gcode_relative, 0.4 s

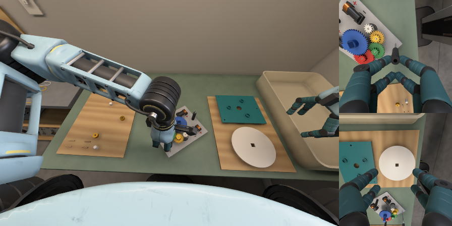R 311 -415 1039, 0 0 -100, -100 0 0, 64, tips 19 -40 131, 19 40 131, -19 40 131, -19 -40 131. L 265 24 960, 0 0 -100, -98 20 0, 10, tips 19 13 131, 19 -14 131, -19 -6 130, -19 6 130. Base. Camera 123 1 1351, 55 3 -84, 4 -100 0

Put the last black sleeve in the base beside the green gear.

T1 G91 G1 X0.0 Y0.0 Z0.0 A0.0 B0.0 C0.0 S64.3
T2 G91 G1 X-0.3 Y-0.3 Z-15.2 A0.0 B0.0 C0.0 S0.0
